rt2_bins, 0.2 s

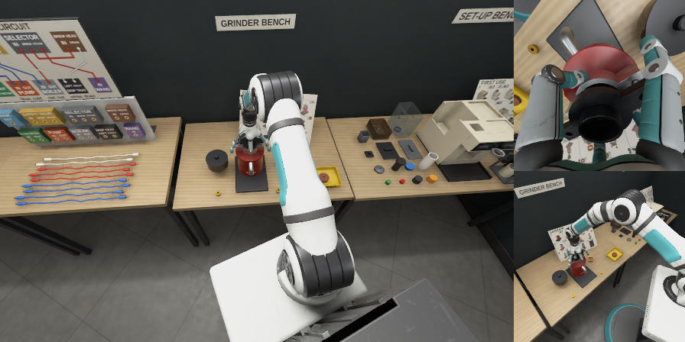R 686 -113 188, 0 0 -100, 93 -35 -1, 68, tips 0 -42 146, 90 -29 145, 26 35 146, -23 34 146, -89 -29 145. Base. Camera 10 157 1007, 53 -24 -82, -41 -91 0

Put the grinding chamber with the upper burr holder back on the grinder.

0 128 128 127 128 128 128 169 128 122 131 128 128 128 132 133 132 125 131 130 128 128 128 128 128 128
